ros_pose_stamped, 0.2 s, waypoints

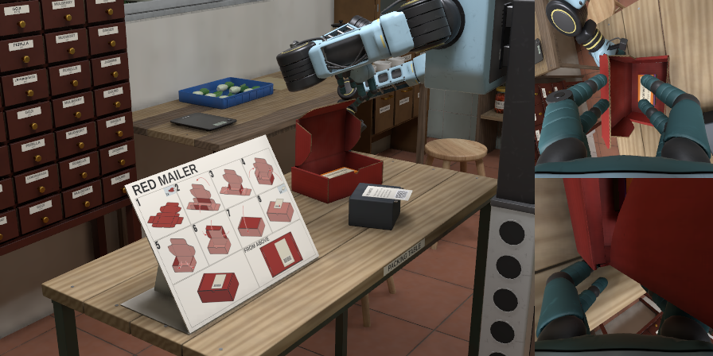R 519 -178 42, 0 56 -83, 21 81 55, 45, tips 19 -30 131, 19 31 132, -19 30 131, -19 -31 131. L 404 -110 274, 32 -46 -83, -86 22 -45, 40, tips 19 28 131, 19 -28 131, -19 -28 131, -19 28 131. Base. Camera -545 1693 739, 54 -78 -33, -83 -56 -1
right_pose: {position: {x: 0.5188, y: -0.1782, z: 0.0419}, orientation: {x: -0.100, y: -0.951, z: -0.291, w: 0.032}}
right_gripper: {position: 0.0450}
right_thumb: {thumb_x: 0.0186, thumb_y: -0.0302, thumb_z: 0.1311}
right_index: {index_x: 0.0186, index_y: 0.0310, index_z: 0.1316}
right_middle: {middle_x: -0.0186, middle_y: 0.0303, middle_z: 0.1306}
right_ring: {ring_x: -0.0186, ring_y: -0.0305, ring_z: 0.1308}
left_pose: {position: {x: 0.4039, y: -0.1102, z: 0.2735}, orientation: {x: 0.550, y: -0.782, z: 0.293, w: 0.005}}
left_gripper: {position: 0.0397}
left_thumb: {thumb_x: 0.0187, thumb_y: 0.0279, thumb_z: 0.1307}
left_index: {index_x: 0.0186, index_y: -0.0280, index_z: 0.1312}
left_middle: {middle_x: -0.0186, middle_y: -0.0280, middle_z: 0.1309}
left_ring: {ring_x: -0.0186, ring_y: 0.0278, ring_z: 0.1312}
base: {forward: 0.0000, left: 0.0000, turn_left: 0.000}

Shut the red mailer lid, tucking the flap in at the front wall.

right_thumb: {thumb_x: 0.0186, thumb_y: -0.0303, thumb_z: 0.1311}
right_index: {index_x: 0.0186, index_y: 0.0310, index_z: 0.1317}
right_middle: {middle_x: -0.0186, middle_y: 0.0306, middle_z: 0.1307}
right_ring: {ring_x: -0.0186, ring_y: -0.0309, ring_z: 0.1309}
left_pose: {position: {x: 0.4221, y: -0.1167, z: 0.2943}, orientation: {x: 0.540, y: -0.779, z: 0.318, w: -0.014}}
left_gripper: {position: 0.0456}
left_thumb: {thumb_x: 0.0187, thumb_y: 0.0309, thumb_z: 0.1307}
left_index: {index_x: 0.0186, index_y: -0.0310, index_z: 0.1312}
left_middle: {middle_x: -0.0186, middle_y: -0.0310, middle_z: 0.1309}
left_ring: {ring_x: -0.0186, ring_y: 0.0308, ring_z: 0.1312}
